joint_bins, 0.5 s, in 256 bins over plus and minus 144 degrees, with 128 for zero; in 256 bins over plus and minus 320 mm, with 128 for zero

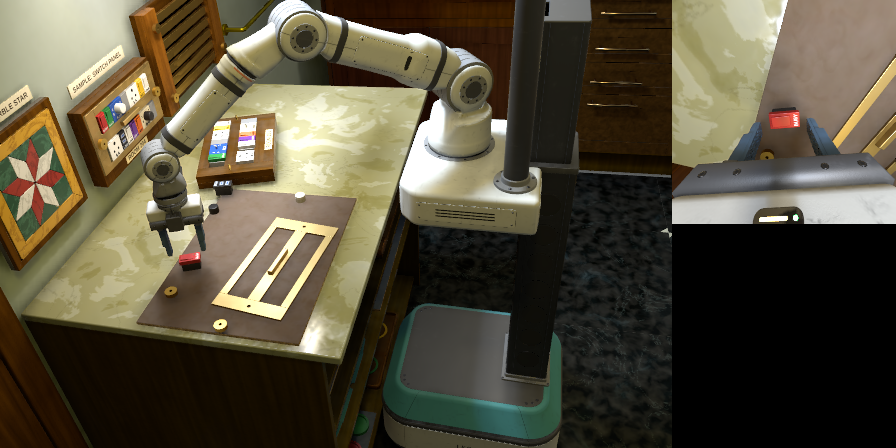R joints -35 56 72 0 52 -79, 607 387 67, 0 0 -100, -91 -41 0, 62. Torso joints 580. Base. Camera -88 1347 940, 27 -75 -60, -96 -26 -9

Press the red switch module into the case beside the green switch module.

128 130 128 128 126 128 51 128 128 128 128
